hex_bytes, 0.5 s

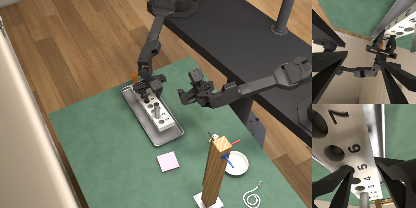R -32 1502 1081, 16 92 -34, 90 0 44, 40. L 105 1355 1042, -47 50 72, -84 -1 -54, 66. Camera 1550, -1 82 58, 100 1 0

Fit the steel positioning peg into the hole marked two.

7FB7DB8798297DE8027577FE7FE7FB800800800001
